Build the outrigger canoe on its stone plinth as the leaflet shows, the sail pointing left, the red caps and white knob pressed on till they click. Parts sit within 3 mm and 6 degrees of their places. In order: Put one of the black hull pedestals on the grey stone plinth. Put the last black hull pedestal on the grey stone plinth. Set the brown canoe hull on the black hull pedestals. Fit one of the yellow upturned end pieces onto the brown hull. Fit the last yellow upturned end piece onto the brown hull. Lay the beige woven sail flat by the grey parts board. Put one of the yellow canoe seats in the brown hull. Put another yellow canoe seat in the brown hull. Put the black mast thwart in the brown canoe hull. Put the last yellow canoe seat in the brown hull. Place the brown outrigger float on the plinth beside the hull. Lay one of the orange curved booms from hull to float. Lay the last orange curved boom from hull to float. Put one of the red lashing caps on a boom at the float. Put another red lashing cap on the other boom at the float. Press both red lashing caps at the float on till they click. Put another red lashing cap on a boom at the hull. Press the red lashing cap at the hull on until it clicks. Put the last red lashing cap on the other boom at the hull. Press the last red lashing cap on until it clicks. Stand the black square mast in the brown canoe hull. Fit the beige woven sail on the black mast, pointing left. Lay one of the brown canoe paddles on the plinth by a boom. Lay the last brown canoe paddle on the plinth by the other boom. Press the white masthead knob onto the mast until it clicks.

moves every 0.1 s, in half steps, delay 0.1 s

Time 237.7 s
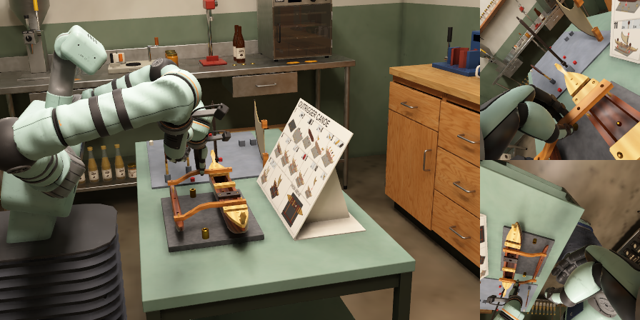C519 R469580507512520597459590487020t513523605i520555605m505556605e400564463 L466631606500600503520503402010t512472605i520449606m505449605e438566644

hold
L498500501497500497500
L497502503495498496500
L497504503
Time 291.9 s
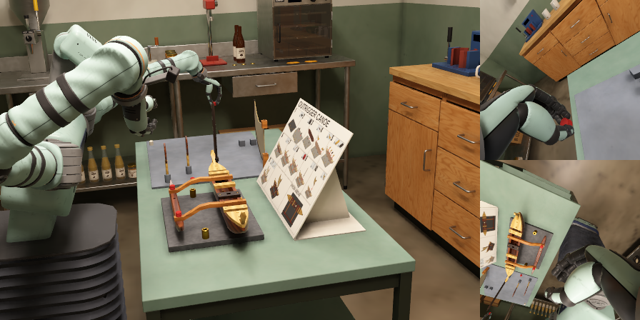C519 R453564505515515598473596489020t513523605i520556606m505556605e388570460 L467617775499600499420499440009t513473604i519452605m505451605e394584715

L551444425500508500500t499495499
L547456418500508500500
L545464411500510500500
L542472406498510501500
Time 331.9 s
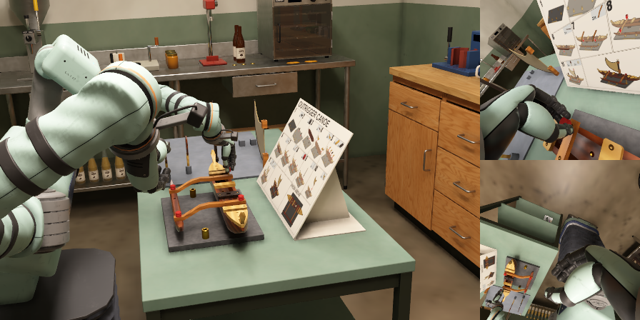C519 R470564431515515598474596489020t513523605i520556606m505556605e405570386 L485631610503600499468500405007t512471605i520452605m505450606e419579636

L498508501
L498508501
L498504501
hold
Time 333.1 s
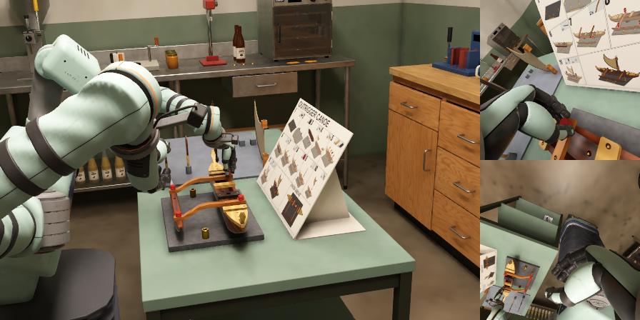C519 R470564431515515598473596489020t513523605i520556606m505556605e405570386 L485633610502600499468500405013t513474605i520450606m505448606e419580636

Lt500506500i500492500m500494500
Lt500504499m500496499
hold
hold
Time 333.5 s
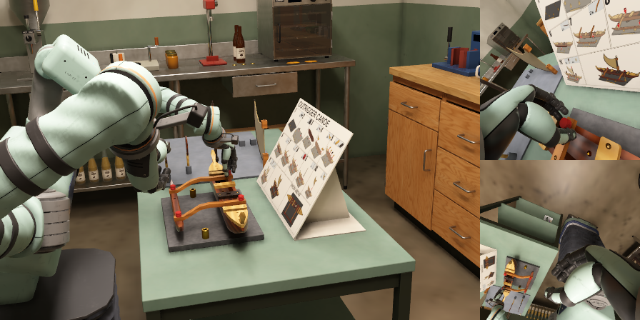C519 R470564431515515598474596489020t513523605i520556606m505556605e405570386 L485633610502600499468500405024t513479604i520443606m505442605e419580636

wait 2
L497490503
L498482506
L498480506
L498480506
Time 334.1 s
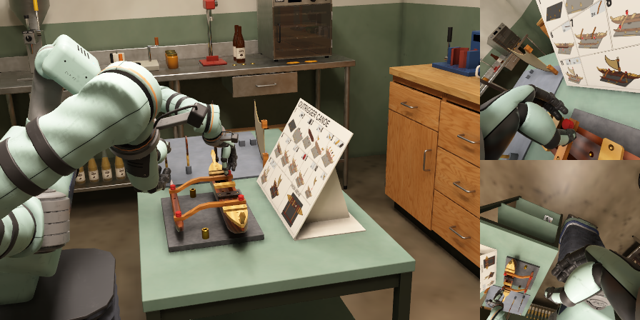C519 R470564431515515598474596489020t513523605i520556606m505556605e405570386 L485632610502600499468500405024t513479604i520442606m505442605e419580636

L499486504
hold
hold
Lt500497500i500504500m500502500
Lt500495500i500506500m500505500
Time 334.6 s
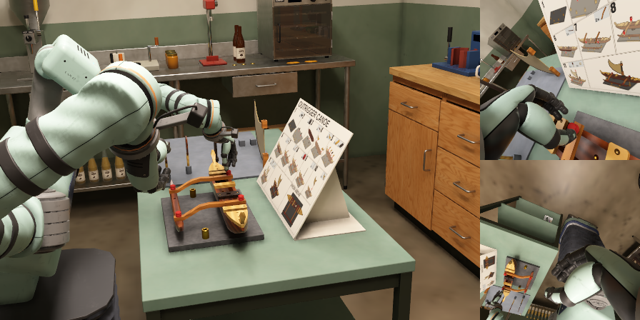C519 R470564431515515598473596489020t513523605i520556606m505556605e405570386 L485630611502600499468500405024t513479604i520442606m505442605e418579636

Li500506499
Lt500496500i500506499m500505500
Lt500497500i500505500m500505500
Lt500497500m500505500
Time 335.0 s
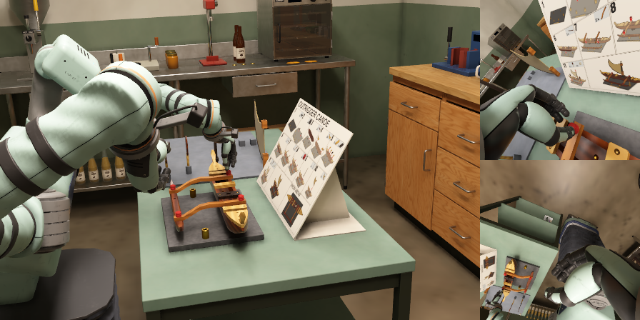C519 R470564431515515598474596489020t513523605i520556606m505556605e405570386 L485630611502600499468500405012t513474604i520450605m505448605e418579636

Lt500496500i500504500m500505500
Lt500496500i500505500m500505500
Lt500496500i500505500m500505500
Lt500496500i500504500m500505500
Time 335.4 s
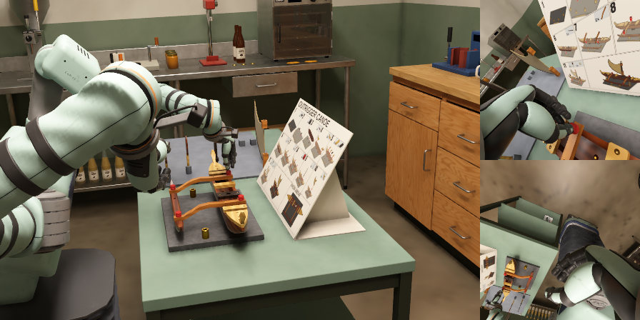C519 R470564431515515598474596489020t513523605i520556606m505556605e405570386 L485630611502600499468500405004t513470604i520454605m505453605e418579636

Lt500496500
L498504501t500496500
L498508499i499501500
L496510499t500496499i499503499m500503499
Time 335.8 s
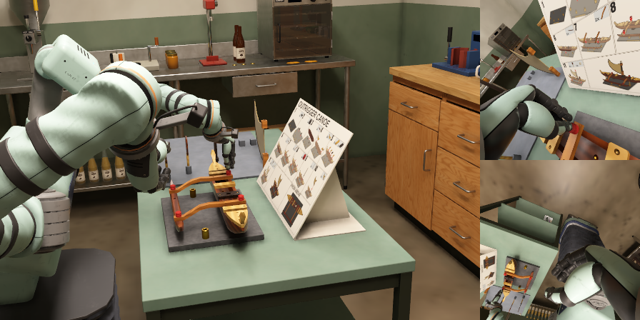C519 R470564431515515598474596489020t513523605i520556606m505556605e405570386 L485630611503600499468500405000t513466604i521457606m505458606e418579636

L496512499t500493497i498506498m500505498
L496514499t500490496i498507497m500507497
L496516499
L495516496
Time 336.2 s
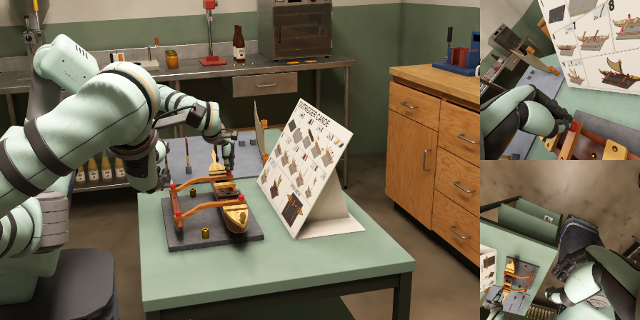C519 R470564431515515598474596489020t513523605i520556606m505556605e405570386 L485631611503600499468500405000t514464604i520458605m506457606e418579636

L495516494
L496514493m498508496
L497514491499500502500
L497514491
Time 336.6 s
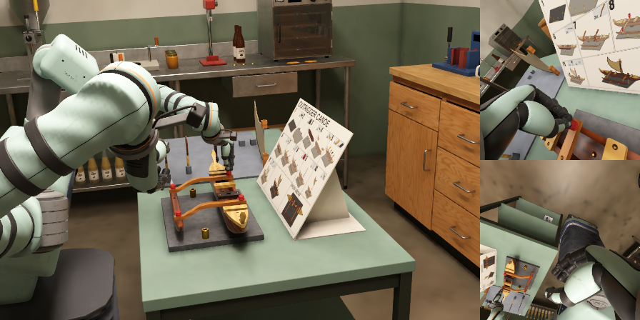C519 R470564431515515598474596489020t513523605i520556606m505556605e405570387 L484631610503600500469501405000t514462603i521457606m506455607e419579636

L495514490
L495514490
L495512490t500495498
L497504491t499500500i499503499m499505497
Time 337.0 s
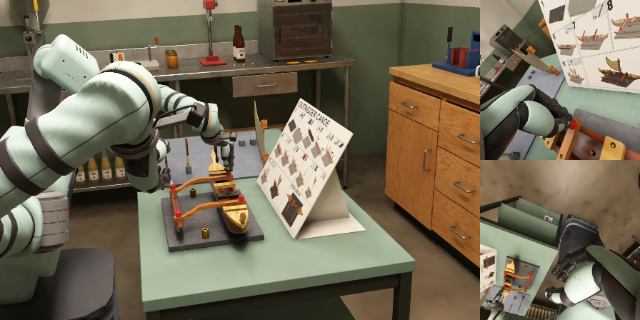C519 R470564431515515598474596489020t513523605i520556606m505556605e405570387 L484631610503600500469501405000t514461603i521457606m506454607e419579636

L500494494t499509501i501495500m500497498
L501480498t499515502i501488501m500490499
L501468504t500514501i500487500m500491498
L500474506t500509501i499492499
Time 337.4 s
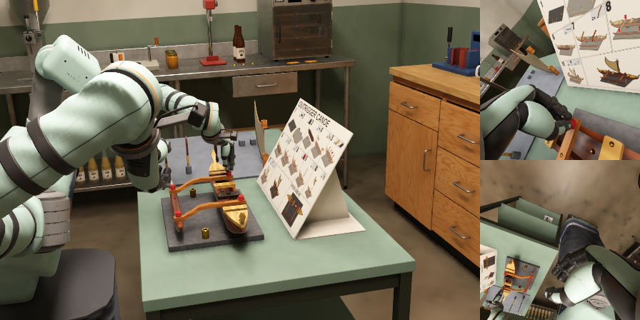C519 R470564431515515598473596489020t513523605i520556606m505556605e405570386 L484630609502600500468500405004t513468604i521452606m506450606e419578636

Lm500498500
hold
hold
L498498501
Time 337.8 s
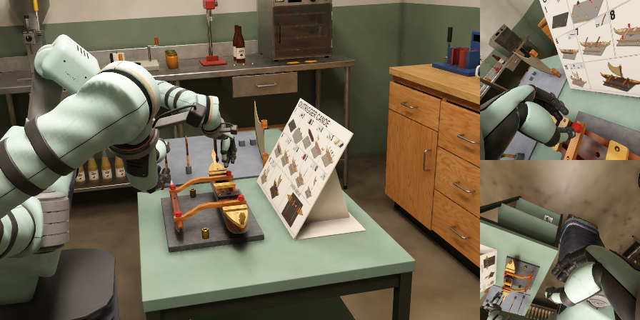C519 R470564431515515598474596489020t513523605i520556606m505556605e405570386 L485627610502600499468500405020t513477605i520445605m505444605e419577636

hold
L496494501504502501500t500503500i500497501m500497500
L498486501508506500500
L499476504516512503500i500498500
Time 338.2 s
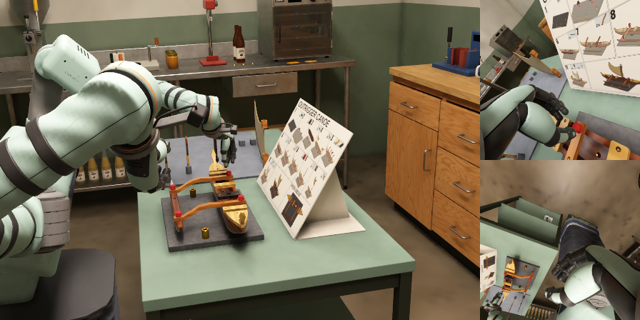C519 R470564431515515598474596489020t513523605i520556606m505556605e405570386 L484626610502600501467502406023t513478605i520443606m506443606e419576635

L496470507523516507500
L493468515527518508500
L493474523529520509500
L493480529528520511500
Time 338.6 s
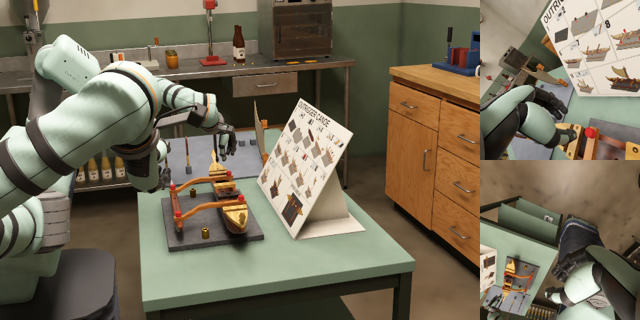C519 R470564431515515598474596489020t513523605i520556606m505556605e405570387 L484621612499599516457514411025t513480605i520442605m506441606e419574635

L492484533526518512500
L490490534526518512500
L490494534528518512500
L490496534528518512500
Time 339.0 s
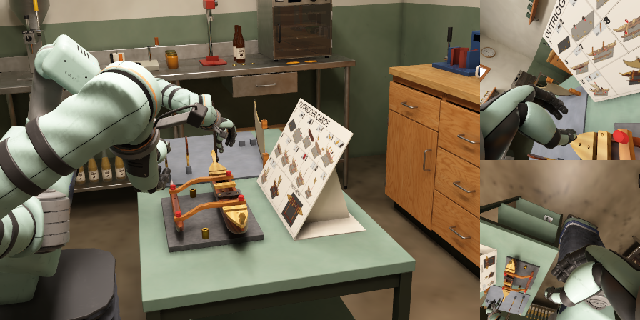C519 R470564431515515598474596489020t513523605i520556606m505556605e405570387 L482617620494593536443527423026t513480605i520442605m506441606e416575636

L492496535527518514500
L492498535526516516500
L490500534526516516500
L490500534526516518500
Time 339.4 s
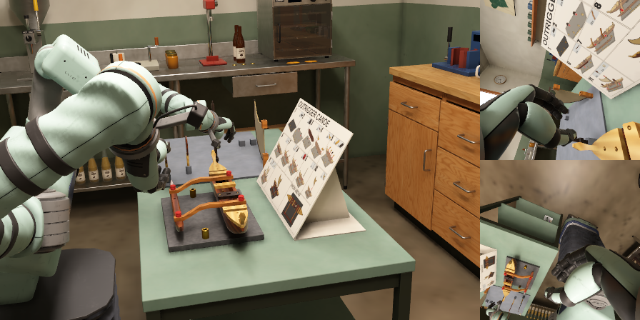C519 R470564431515515598474596489020t513523605i520556606m505556605e405570386 L481617628490583556430534437026t513480605i520442605m506441606e413577639

L490500534526514518500
L491500537526514518500
L491502537525514520500
L490502534525512520500
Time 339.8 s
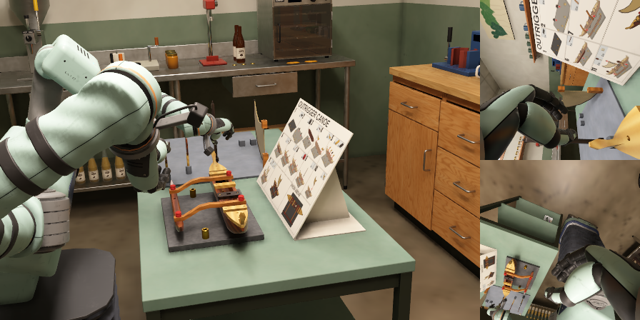C519 R470564431515515598474596489020t513523605i520556606m505556605e405570386 L479616636487568572418533453026t513480605i520442605m506441606e408580641

L490502534525510520500
L492502535525510522500
L491504537525510522500
L489506536524510524500
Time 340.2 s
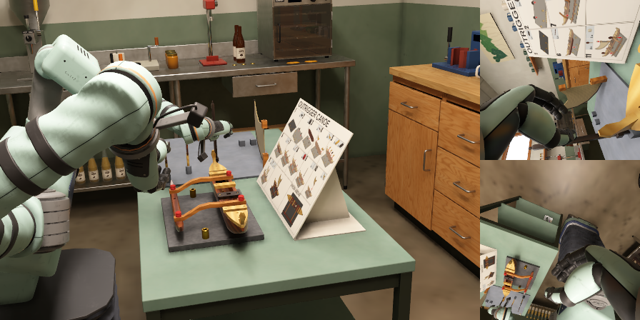C519 R470564431515515598474596489020t513523605i520556606m505556605e405570386 L477617644483550585410526466026t513480605i520442605m506441606e405581642

L490508534524508524500
L492512535524506524500
L492516533524506524500
L492520527521506521500
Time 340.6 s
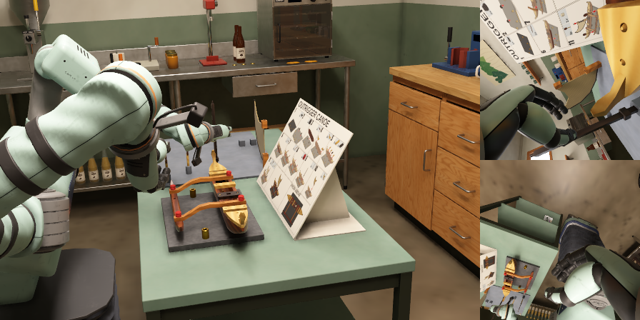C519 R470564431515515598474596489020t513523605i520556606m505556605e405570386 L475619654481528594403512477026t513480605i520442605m506441606e401583644

L494522519520504518500
L495520511516502515500
L497516503509500511500
L498508501505500506500
